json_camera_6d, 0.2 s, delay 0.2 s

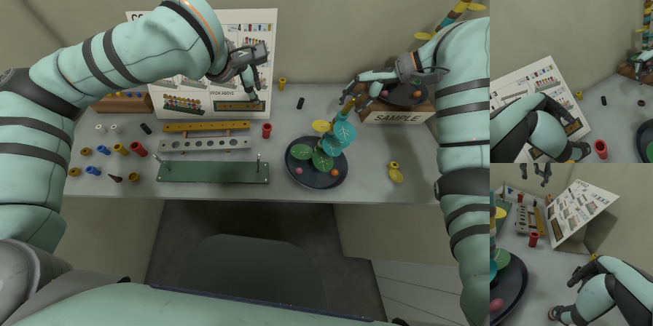R 306 -168 474, -19 65 73, -74 -59 33, 21, tips 12 16 104, 13 63 106, 5 36 62. L 28 -162 377, 44 45 77, -11 89 -45, 21, tips 13 -16 105, 13 -63 105, 5 -36 62. Base. Camera 465, -3 -46 -89
{"right": {"position": [0.306, -0.168, 0.474], "rotation": [-0.649, 0.475, -0.594, -0.735, -0.591, 0.331], "gripper": 0.021, "thumb": [0.012, 0.016, 0.104], "index": [0.013, 0.063, 0.106], "middle": [0.005, 0.036, 0.062]}, "left": {"position": [0.028, -0.162, 0.377], "rotation": [0.890, -0.118, -0.441, -0.107, 0.885, -0.453], "gripper": 0.021, "thumb": [0.013, -0.016, 0.105], "index": [0.013, -0.063, 0.105], "middle": [0.005, -0.036, 0.062]}, "base": [0.000, 0.000, 0.000]}

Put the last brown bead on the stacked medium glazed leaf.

{"right": {"position": [0.321, -0.162, 0.528], "rotation": [-0.695, 0.447, -0.563, -0.690, -0.635, 0.347], "gripper": 0.021, "thumb": [0.012, 0.016, 0.104], "index": [0.013, 0.063, 0.106], "middle": [0.005, 0.036, 0.062]}, "left": {"position": [0.028, -0.162, 0.377], "rotation": [0.890, -0.118, -0.441, -0.108, 0.885, -0.453], "gripper": 0.021, "thumb": [0.013, -0.016, 0.105], "index": [0.013, -0.062, 0.105], "middle": [0.005, -0.037, 0.063]}, "base": [0.000, 0.000, 0.000]}
